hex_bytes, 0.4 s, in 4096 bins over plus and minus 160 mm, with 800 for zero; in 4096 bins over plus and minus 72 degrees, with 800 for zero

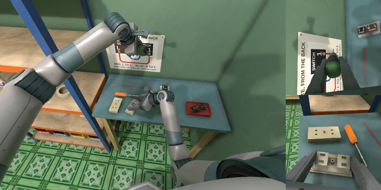R -64 680 508, -70 64 32, 43 2 90, 85. L -1 379 637, 35 72 60, 2 63 -77, 29. Base. Head -17 49. Camera 723, 0 76 65, 100 0 0

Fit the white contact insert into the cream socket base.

7C37FC8447F07EB7EE6A2800800800800800800DA7800800800800800
